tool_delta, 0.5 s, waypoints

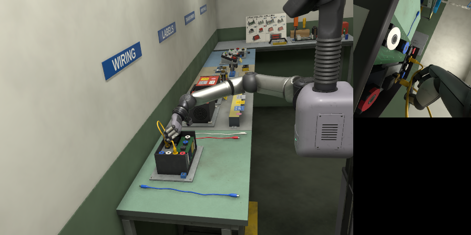R -119 554 1055, -82 52 -26, 28 -5 -96, 0, tips 13 30 91, 16 44 92, 6 38 53, -9 36 46. Base. Camera 1523, -5 40 91, 99 12 0

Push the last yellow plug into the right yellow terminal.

R506499499499511502500t506526479i506477478m500500500r500500500 B500500500
